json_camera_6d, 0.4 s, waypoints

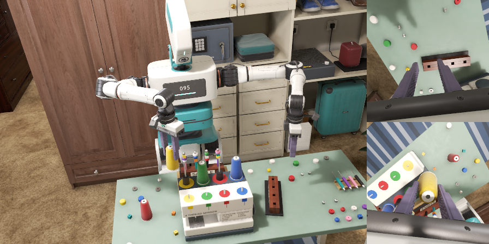R -49 131 1452, 8 84 53, -77 -29 57, 44. L 500 133 1646, 9 84 53, -16 54 -83, 46. Base. Camera 1270, -9 -84 -54
{"right": {"position": [-0.049, 0.131, 1.452], "rotation": [-0.633, 0.459, -0.624, -0.769, -0.285, 0.571], "gripper": 0.044}, "left": {"position": [0.500, 0.133, 1.646], "rotation": [0.983, 0.014, -0.180, -0.159, 0.541, -0.826], "gripper": 0.046}, "base": [0.000, 0.000, 0.000]}

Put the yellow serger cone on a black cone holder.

{"right": {"position": [-0.004, 0.108, 1.482], "rotation": [-0.633, 0.462, -0.622, -0.770, -0.285, 0.572], "gripper": 0.036}, "left": {"position": [0.500, 0.133, 1.646], "rotation": [0.983, 0.014, -0.182, -0.161, 0.541, -0.826], "gripper": 0.046}, "base": [0.000, 0.000, 0.000]}
